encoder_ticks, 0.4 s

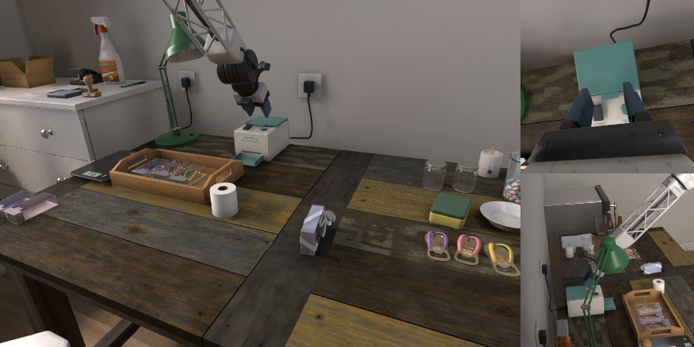R joints -46 20 23 90 -4 10 5, 708 707 150, 43 43 -80, 71 -71 0, 49. Camera 378 -348 427, 27 87 -41, 95 -31 -5
1526,2281,2307,3072,2004,2158,2100,49

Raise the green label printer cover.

1525,2296,2313,3065,1998,2145,2108,49
